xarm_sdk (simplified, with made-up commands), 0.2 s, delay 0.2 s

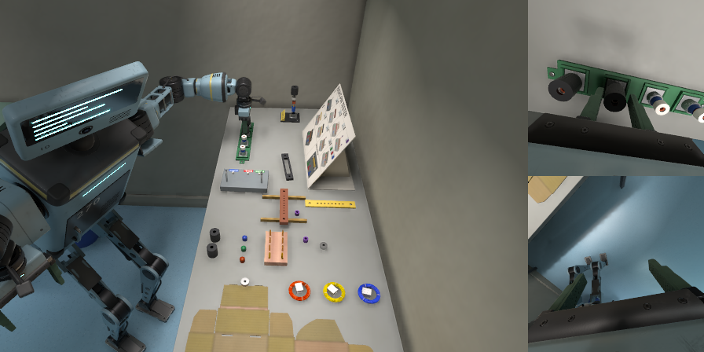R 341 -364 278, 0 0 -100, 0 -100 0, 110. L 235 736 50, 0 0 -100, 41 -91 0, 44. Base. Camera 968 -504 983, -35 68 -65, 89 45 0
right.set_servo_cartesian([340.6, -363.9, 277.6, 180.0, 0.0, 0.0])
right.set_gripper_position(850)
left.set_servo_cartesian([235.3, 736.4, 50.3, -179.8, 0.0, 24.0])
left.set_gripper_position(339)
base.move(0.0, 0.0, 0.0)

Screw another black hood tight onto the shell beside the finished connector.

right.set_servo_cartesian([340.6, -364.1, 277.6, 180.0, -0.1, 0.0])
left.set_servo_cartesian([235.3, 736.3, 50.6, -180.1, -0.5, 75.6])
base.move(0.2, -0.1, 0.0)
